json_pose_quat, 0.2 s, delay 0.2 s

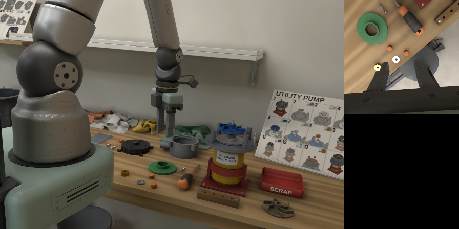R 399 -44 178, 0 0 -100, -47 -88 0, 45. Base. Camera -325 -480 448, 84 48 -25, 51 -86 7
{"arm": {"position": [0.399, -0.044, 0.178], "rotation": [0.001, -0.970, 0.243, -0.001], "gripper": 0.045}, "base": [0.000, 0.000, 0.000]}

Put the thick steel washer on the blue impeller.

{"arm": {"position": [0.362, 0.003, 0.083], "rotation": [0.000, -0.934, 0.356, -0.001]}}
